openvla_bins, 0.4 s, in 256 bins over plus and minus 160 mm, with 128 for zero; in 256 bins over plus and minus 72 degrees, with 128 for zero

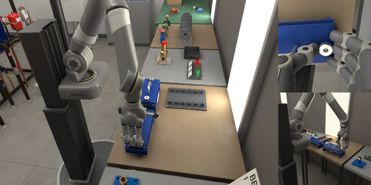R -14 190 949, 5 82 57, -30 56 -77, 23, tips 0 -22 175, 30 18 177, 0 24 178, -30 17 177. Base. Camera 1647, -5 -82 -58

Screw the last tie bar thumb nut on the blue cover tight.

129 128 127 132 202 180 13 128 126 129 128 128 128 128 130 129 128 128 128 128 128 128
